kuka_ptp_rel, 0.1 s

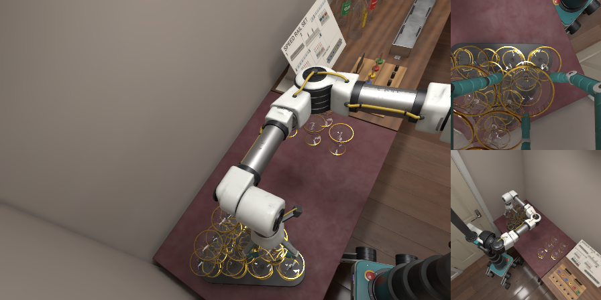R joints 83 23 -82 96 -97 96 152, 467 25 251, 0 0 -100, -18 98 0, 82, tips 0 -47 199, 41 24 199, -42 24 199. Torso joints 412. Base. Camera 388 194 1069, 29 -47 -83, -95 -23 -20

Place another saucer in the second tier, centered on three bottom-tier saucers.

PTP_REL {A1 -0.02, A2 -0.04, A3 -0.02, A4 -0.10, A5 -0.03, A6 -0.03, A7 -0.06}
GRIP(67.2)
